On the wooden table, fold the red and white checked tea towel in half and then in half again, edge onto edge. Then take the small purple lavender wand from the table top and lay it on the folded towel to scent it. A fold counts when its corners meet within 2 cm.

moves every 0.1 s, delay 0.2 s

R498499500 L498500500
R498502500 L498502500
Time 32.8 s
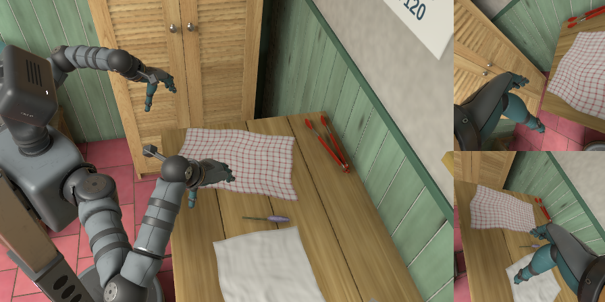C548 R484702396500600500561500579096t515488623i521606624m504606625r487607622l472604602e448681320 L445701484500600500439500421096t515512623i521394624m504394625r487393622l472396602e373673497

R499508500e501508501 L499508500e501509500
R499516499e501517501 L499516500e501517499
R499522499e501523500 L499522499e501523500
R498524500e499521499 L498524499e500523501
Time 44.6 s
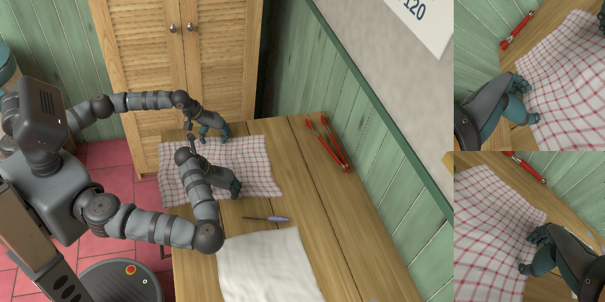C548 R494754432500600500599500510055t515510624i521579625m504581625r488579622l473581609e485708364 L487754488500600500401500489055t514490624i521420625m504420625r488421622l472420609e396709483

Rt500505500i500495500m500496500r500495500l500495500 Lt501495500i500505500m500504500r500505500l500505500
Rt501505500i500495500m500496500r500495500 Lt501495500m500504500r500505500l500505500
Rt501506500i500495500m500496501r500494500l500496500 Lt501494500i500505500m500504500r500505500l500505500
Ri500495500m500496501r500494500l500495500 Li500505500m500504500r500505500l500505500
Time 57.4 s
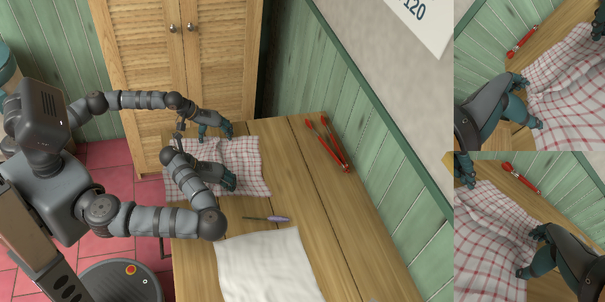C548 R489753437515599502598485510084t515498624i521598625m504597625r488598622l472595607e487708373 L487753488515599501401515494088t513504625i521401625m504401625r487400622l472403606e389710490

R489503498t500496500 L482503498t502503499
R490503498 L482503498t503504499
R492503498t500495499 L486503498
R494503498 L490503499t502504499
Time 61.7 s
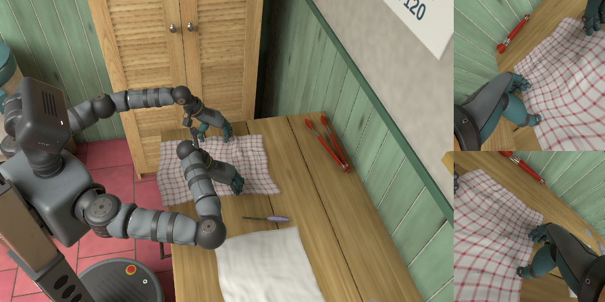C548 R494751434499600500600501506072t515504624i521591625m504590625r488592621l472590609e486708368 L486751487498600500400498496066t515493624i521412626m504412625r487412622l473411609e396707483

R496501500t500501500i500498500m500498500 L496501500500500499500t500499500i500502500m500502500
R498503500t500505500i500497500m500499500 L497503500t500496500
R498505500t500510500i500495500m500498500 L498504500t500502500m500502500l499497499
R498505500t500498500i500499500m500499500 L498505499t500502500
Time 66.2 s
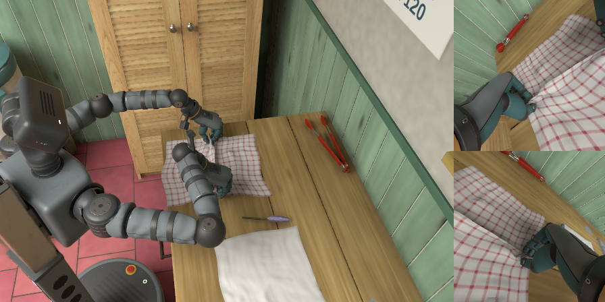C548 R492754435499600500600501504006t515527625i521549625m504548625r488547622l472549610e486709369 L485755487500600500400500496000t515468623i517453624m505452624r487453622l472451609e395709484

Li502511495
Rt503524492i498488495m501494498 Lm500505498
hold
Rt503525492i499488495
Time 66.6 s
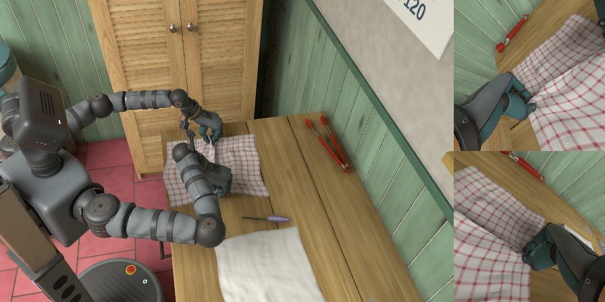C548 R492754435500600501600500504001t514531624i520547625m503546625r488547622l472549610e486709369 L485755487500600500400500496000t515467623i518453624m505452624r487453622l472451609e395709484

hold
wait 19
R499498498 L498498501
R499492498 L498491500
R499484498 L498483500
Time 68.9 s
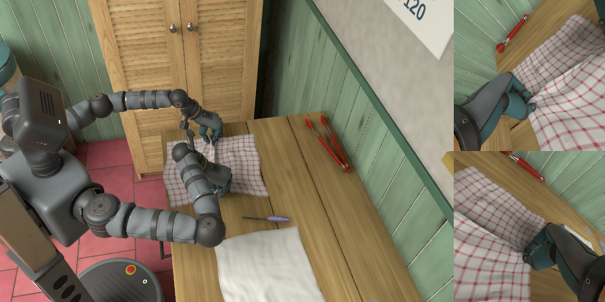C548 R492754435500600500600500504000t513532624i518548625m504547626r488547622l472549610e486708369 L485755487500600500400500496000t515467623i518453624m505453624r487453622l472451609e395709484

R498477498 L497477500
R498476499 L497475500
R498479500 L497479500
R499488500 L498488500
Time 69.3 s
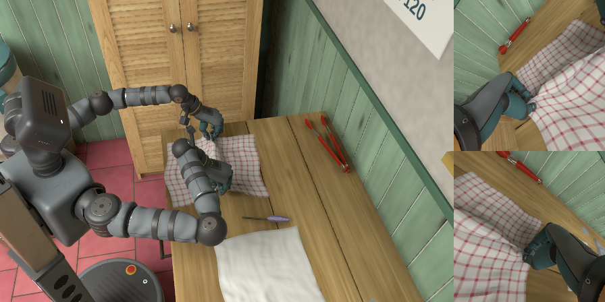C548 R492747434500600500600500504000t514532625i518548625m504547626r488547622l472549610e486706369 L485747487500600500400500496000t515467623i518452624m505453624r487453622l472451609e395704484

L498496500
hold
hold
hold
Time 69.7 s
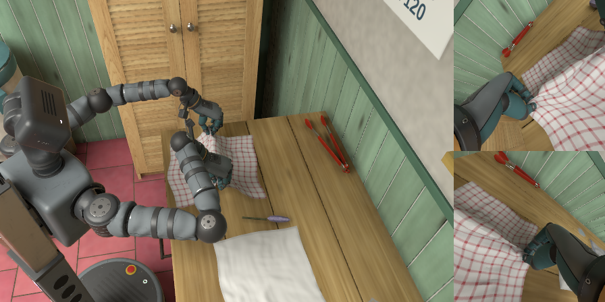C548 R492742435500600500600500504000t514532625i518548625m504547626r488547622l472549610e486705370 L485743487500600500400500496000t515467623i518452624m505453624r487453622l472451609e395703483

R502487502499499497500e500494505 L501487503499499496500
R507474504498498494500e500488508 L505474506498498492500
R510465506497496492500e498479509 L508465508498497489500
R511461508496495491500e496473508 L510461508498496487500e499483498
R512458508497495491500e494470507 L510459509497495487500e499482496
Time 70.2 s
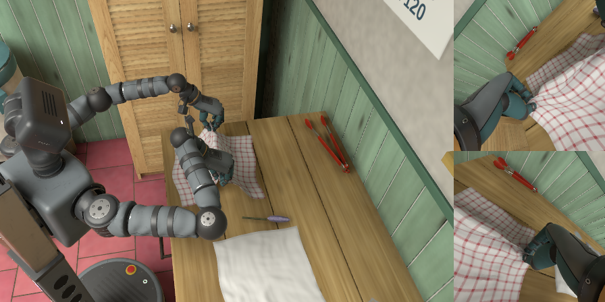C548 R495735436505600498600495507000t514532625i518548625m504547626r488547622l472549610e486699372 L488735489508600498400508494000t515467623i518452625m505453624r487453622l472451609e394700484

R513459507497495490500e493471505 L511459510497494486500
R516463508497494489500e494479505 L513465510498494485500
R518469509497494488500e496487506 L515470511498494484500
R519477510497493488500 L516477512498493483500
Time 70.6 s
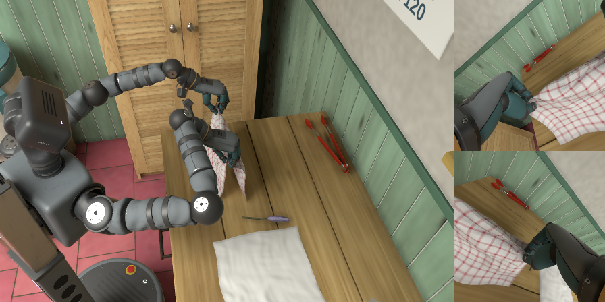C548 R502717440520598494597481515000t514532625i518548625m504547626r488547622l472549610e483688375 L495717493529596496405528486000t515467623i518452625m505453624r487453622l472451609e394694482

R520483509497493488500 L517484512498492483500
R519486509497493488500 L517488511499492483500
R516488508497493488500 L513489511499493484500
R500497505498496493500 L497498508499495489500
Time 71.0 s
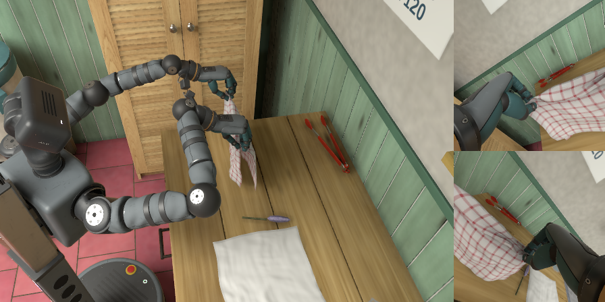C548 R511707444537593493590466526000t514532625i518548625m504547626r488547622l472549610e483685376 L504707498552586497417549475000t516467623i518452624m505453624r487453622l472451609e395695481

R484507501498500499500 L480508503499498494500
R472515498497503502500 L468515500499501497500
R464520496497506505500e497492512 L461521497499503501500
R461523494498507508500e493484512 L459525495499504504500
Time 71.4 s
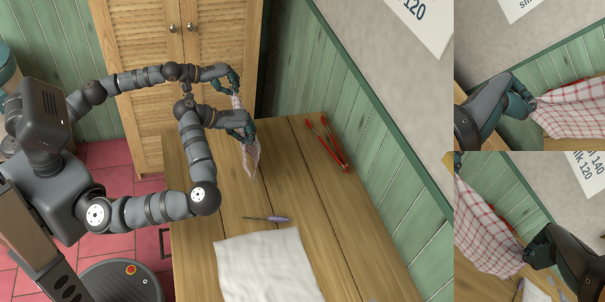C548 R510707446544589491587460530000t514532625i518548625m504547626r488547622l472549610e483685379 L502707500564577499426560470000t516467623i518452624m505453624r487453622l472451609e385697491

R461525493498507509500e491481512 L458526495499505505500
R463527493498508509500e490481514 L459528495499505505500
R463528494498508509500e488481516 L461530495499504505500
R464529494499507509500e487481516 L463531495499504505500
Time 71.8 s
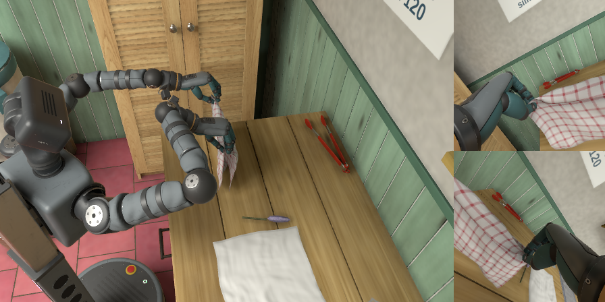C548 R494717444533593485593471522000t514532625i518548625m504547626r488547622l472549610e479677384 L486717498560580494422557474000t516467623i518452624m505453624r487453622l472451609e369701500

R465531493499507509500e488485518 L463532495499505505500
R467533493499507509500e488489521 L465533495499505505500
R468534494499507508500e493497523 L466535495499504504500
R470533494499506508500e498505523 L469535495500504504500
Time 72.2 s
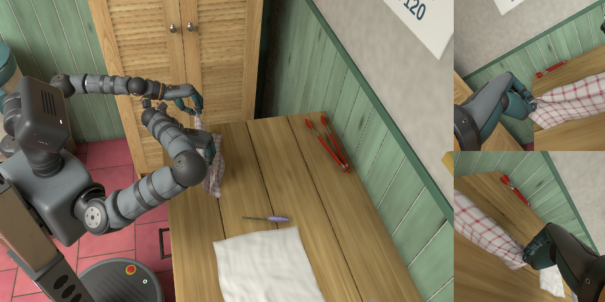C548 R478730442519596481598483512000t514532625i518548625m504547626r488547622l472549610e473670391 L470730496555583490417552479000t516467623i518452624m505453624r487453622l472451609e356706504

R474532494499505507500 L473533496500504504500
R478529495499504506500 L477529496499503503500
R481525495499504505500 L480525496500502503500t501480493
R484520495500503504500 L484520497500502503500
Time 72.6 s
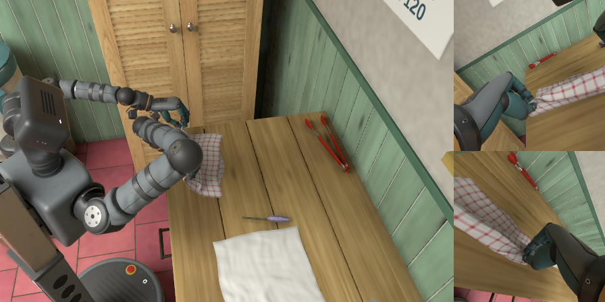C548 R466744440508597479600492504000t514532625i518548625m504547626r488547622l472549610e473672400 L458744494550586486414548483000t516467623i518452625m505453624r487453622l472451609e346711505

R488516496500502503500 L488516497
R492511496499502503500 L492510498500501501500
R496506497499501502500m501493496 L495506498
hold
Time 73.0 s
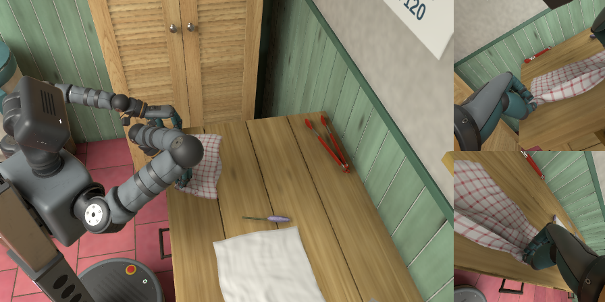C548 R461751439503598479600497500000t514532625i518548624m504547626r488547622l472549610e473675405 L452751494548587485412546485000t516466624i518452625m505453624r487453622l472451609e342713504

R498502497
L499501499
hold
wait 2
R503493498500499499500 L503493499
